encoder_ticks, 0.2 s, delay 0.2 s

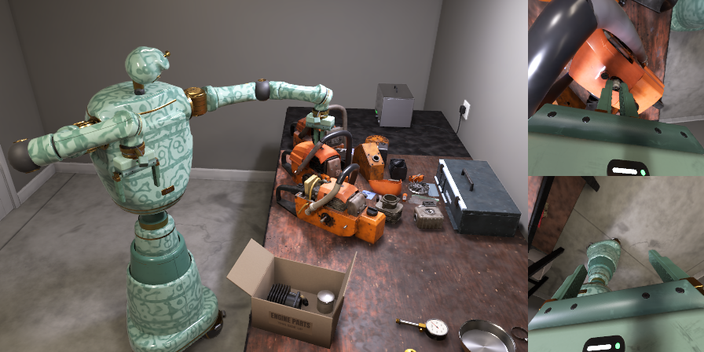R joints 119 55 -92 112 -114 126 -165, 401 -252 1213, 0 0 -100, 0 -100 0, 110. L joints 92 76 -82 72 127 -118 -39, 438 587 1090, 0 1 -100, -97 -26 0, 13. Torso joints 392. Camera 1455 -810 1897, -60 63 -49, 72 69 -1
3406,2672,1001,3328,751,3485,168,110,3100,2910,1116,2868,3490,710,1600,13,392

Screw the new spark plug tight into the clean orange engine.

3406,2672,1001,3328,751,3485,168,110,3124,2910,1084,2870,3492,719,2179,13,392
